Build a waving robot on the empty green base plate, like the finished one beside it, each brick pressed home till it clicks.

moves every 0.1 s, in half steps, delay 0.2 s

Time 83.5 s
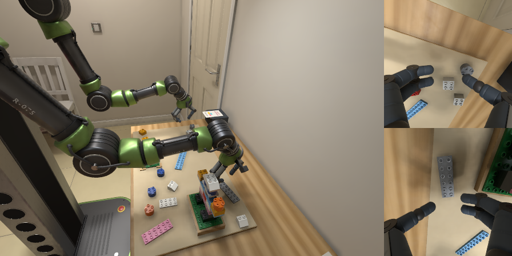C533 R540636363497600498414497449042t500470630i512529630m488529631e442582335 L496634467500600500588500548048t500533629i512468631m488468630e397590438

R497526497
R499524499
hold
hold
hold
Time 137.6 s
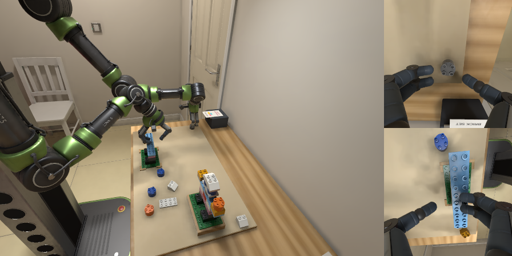C533 R465624404500600500404500473039t500472629i512528634m488528633e402593331 L509640470500600500481500598048t500533629i512468630m488468630e427577441

R500498500t500496500i500504498m500503499 L500504500t500496500i500504500m500504500
R499488499t500495500i500506499m500505499 L497522500t500495500i500505500m500505500
R499478496501506501500i500505500m500505500 L497540500t500495500i500505500
R507476485515534510500m500503500 L496546498t500495500i500505500m500505500
R519482471531566518500 L497538500t500495500i500505500m500505500
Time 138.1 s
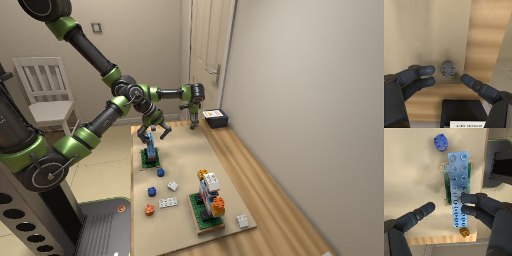C533 R465623404500600500404500473045t500469629i512530630m488530630e402593331 L509641470500600500481500598041t500530629i512471630m488472630e427577441

R528494460542594526500 L499524499t500495500i500505500m500505500
R531502454547608529500 L499512499t500495500i500505500m500505500
R529510453549614531500 Lt500495500i500505500m500505500
R527514453547616529500 Lt500495500i500505500m500505500
R525518451546616531500 Lt500499500i500501500m500500501
